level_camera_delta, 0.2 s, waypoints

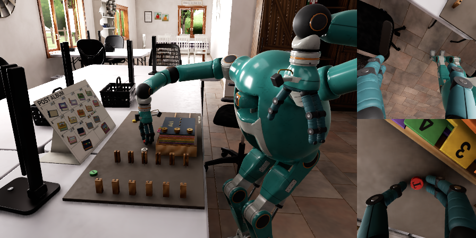R -149 505 1056, 1 100 -3, 51 -3 -86, 39, tips 0 -29 146, 12 27 147, -12 28 147. L 281 222 555, 0 100 0, -35 0 94, 126, tips 0 75 145, 12 -74 147, -12 -74 147. Base. Camera 1275, 0 35 94, 100 -1 0

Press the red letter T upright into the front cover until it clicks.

R500500500500500500498t500503500i500498500m500498500 L500500500 B500500500
